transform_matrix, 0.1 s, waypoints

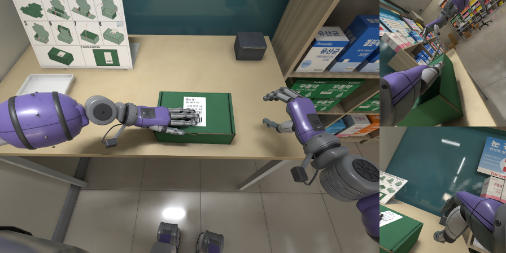R 436 -151 160, 56 44 -70, 74 12 67, 47, tips 15 16 124, 21 78 125, 4 78 125, -12 78 121. L 387 131 34, 17 -23 -96, -32 90 -28, 30, tips 55 -104 74, 26 -144 96, 1 -154 101, -17 -145 97. Base. Head 11 60. Camera 134 12 536, 49 9 -87, 18 -98 0
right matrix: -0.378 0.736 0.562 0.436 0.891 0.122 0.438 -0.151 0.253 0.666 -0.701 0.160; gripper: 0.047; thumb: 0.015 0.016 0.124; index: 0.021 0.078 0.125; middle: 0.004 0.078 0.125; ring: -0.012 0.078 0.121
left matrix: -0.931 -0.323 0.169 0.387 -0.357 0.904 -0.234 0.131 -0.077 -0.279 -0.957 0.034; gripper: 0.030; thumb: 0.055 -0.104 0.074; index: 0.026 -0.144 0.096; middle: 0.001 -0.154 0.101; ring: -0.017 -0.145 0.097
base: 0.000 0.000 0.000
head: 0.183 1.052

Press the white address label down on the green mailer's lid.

right matrix: -0.377 0.735 0.563 0.438 0.890 0.119 0.439 -0.151 0.256 0.667 -0.700 0.160
left matrix: -0.936 -0.320 0.146 0.387 -0.345 0.916 -0.202 0.133 -0.069 -0.239 -0.968 0.032; gripper: 0.015; thumb: 0.055 -0.104 0.075; index: 0.026 -0.140 0.100; middle: 0.007 -0.150 0.106; ring: -0.017 -0.145 0.098
